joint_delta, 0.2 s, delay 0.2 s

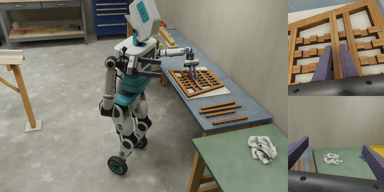R joints 33 56 46 128 -87 89 11, 391 -354 492, 90 43 -7, 43 -90 -1, 128. L joints -22 46 36 112 -91 78 -50, 405 391 47, 52 -51 -68, -70 -71 0, 19. Torso joints 384. Base. Camera 857 -1404 1130, -38 72 -58, 87 49 4

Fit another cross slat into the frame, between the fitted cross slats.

L497488498490504493479481 B500500500
